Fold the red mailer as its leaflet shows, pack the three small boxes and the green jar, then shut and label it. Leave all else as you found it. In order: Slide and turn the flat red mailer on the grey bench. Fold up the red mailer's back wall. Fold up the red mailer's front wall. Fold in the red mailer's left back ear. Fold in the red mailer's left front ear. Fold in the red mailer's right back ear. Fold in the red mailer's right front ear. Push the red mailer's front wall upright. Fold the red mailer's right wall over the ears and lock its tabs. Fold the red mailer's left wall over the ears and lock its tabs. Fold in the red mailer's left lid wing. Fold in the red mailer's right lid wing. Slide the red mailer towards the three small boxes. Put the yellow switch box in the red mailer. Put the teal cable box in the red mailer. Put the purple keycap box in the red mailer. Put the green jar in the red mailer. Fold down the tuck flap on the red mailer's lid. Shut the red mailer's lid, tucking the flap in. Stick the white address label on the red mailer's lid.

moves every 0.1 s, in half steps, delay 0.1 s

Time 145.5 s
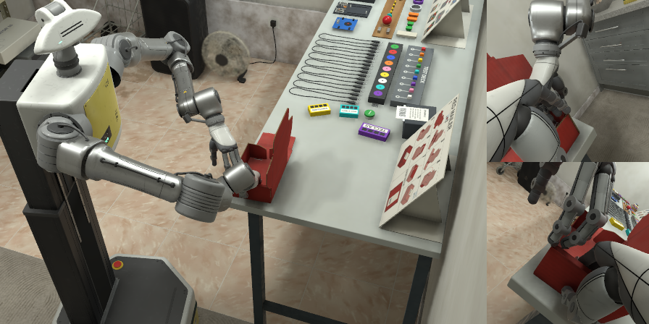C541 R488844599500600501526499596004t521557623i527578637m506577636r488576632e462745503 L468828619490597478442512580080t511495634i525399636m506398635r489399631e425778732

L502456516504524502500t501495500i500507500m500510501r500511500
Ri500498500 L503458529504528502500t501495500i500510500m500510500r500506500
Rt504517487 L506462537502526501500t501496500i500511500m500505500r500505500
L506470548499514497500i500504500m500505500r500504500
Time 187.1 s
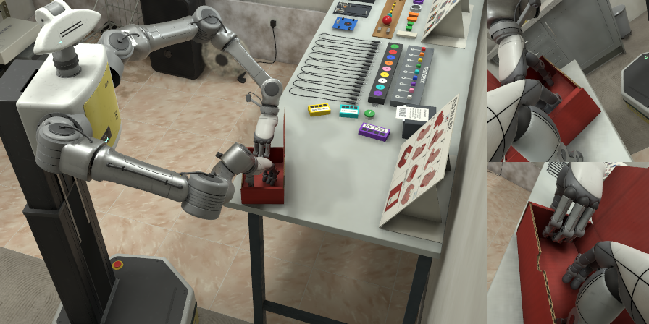C541 R499845615500600500569500572050t513517634i525585636m507584635r489584632e463758518 L502841651500600500526500597040t514477635i525421635m506421635r488421632e455751722

Ri501502501
Rt500502500
Rt500503500
hold
R495514496i501502500
Li500507498
Ri501501500
hold
L500496500
Rt500501500 L499492493
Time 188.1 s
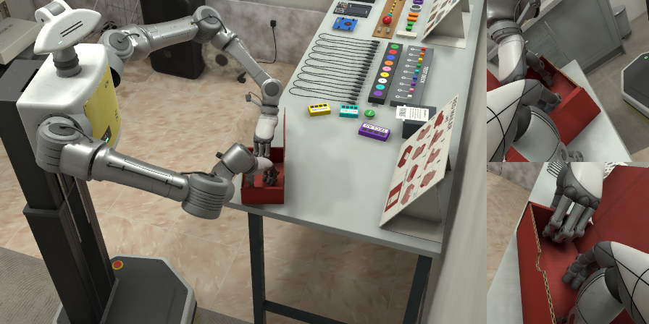C541 R499845615500600500569500572049t513519634i525585635m507584635r489584632e463758518 L502841651500600500526500597040t514477635i525421635m506421635r488421632e455750722

Rt500501500i500500501 L498486488
Rt500500499 L498474488
Rt500500499 L499464493i500503500
Rt500499500 L498458495i500500501
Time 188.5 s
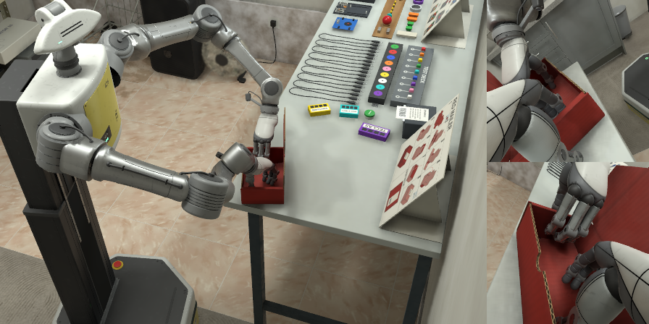C541 R499845615500600500569500572048t513519634i525584636m506584635r489584632e463758517 L502838649501600500526500597037t514477635i525427634m506421635r488421632e455747722

L498454499500498500500i500498501
Ri501500500 L498454504496488500500i500496501
L498460510491476501500i500495501
L497470518486470503500
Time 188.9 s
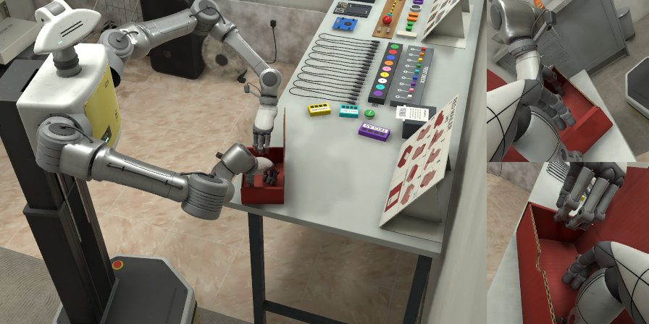C541 R499845615500600500569500572050t513518634i525584636m506584635r489584632e463758517 L502827650501600497517503599038t514477635i525424635m506421635r488421632e452742727

Ri500499500 L495480522483472504500
L496496524480482502500
L499512523476494501500
L501522513483498499500
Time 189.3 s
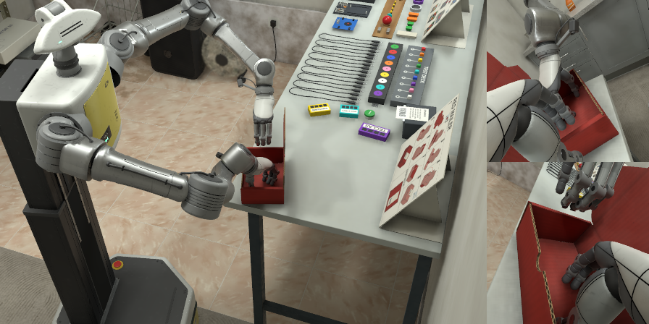C541 R499845615500600500569500572050t513518634i525584635m506584635r489584632e463758517 L502826655500598482503518598039t514477635i525422636m506421635r488421632e443745733

L499524502
L500524496
L499520493
L497520497
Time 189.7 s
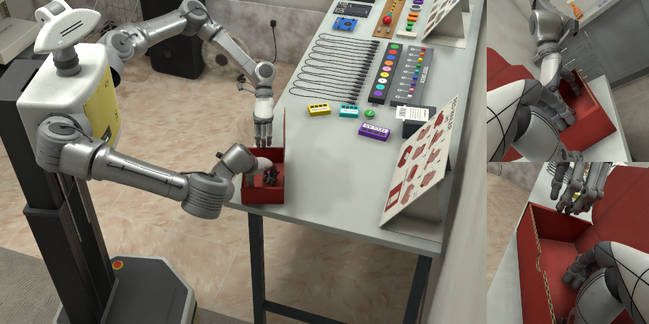C541 R499845615500600500569500572050t513518634i525585635m506584635r489584632e463758517 L502829655500598478502522598039t514477635i525422635m506421635r488421632e442749733

Ri500498500
Li500498500
Ri500497500
L499514497t500501500i500497501m500498501r500499500
